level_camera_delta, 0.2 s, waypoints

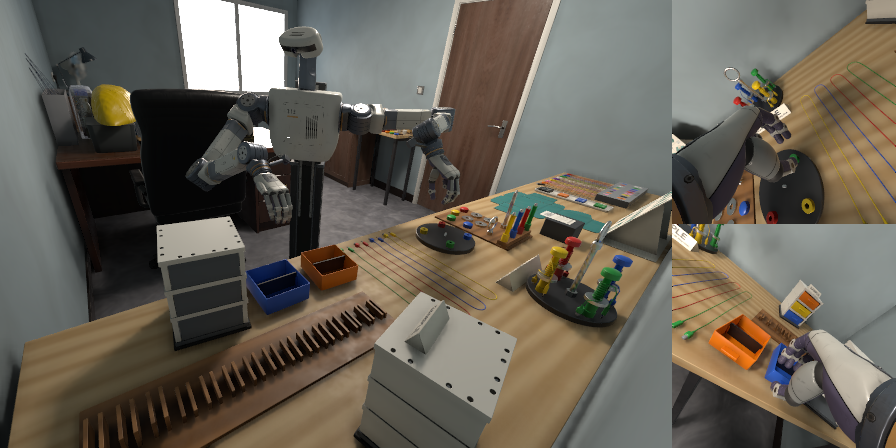R -129 393 811, 19 95 -24, 59 -31 -75, 30, tips 15 24 124, 21 69 125, 5 69 125, -12 70 122, -28 72 109. L 370 333 924, 2 100 -4, -65 4 76, 30, tips 15 -24 124, 23 -69 125, 6 -69 125, -10 -40 66, -21 -39 60. Base. Camera 1314, 4 44 90, 100 -8 0

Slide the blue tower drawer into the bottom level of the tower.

R498499493500500500501t500500500m500500500l500500500 L499500499500500500501t500500500i500499500m500500500r500500500l500500499 B500500500
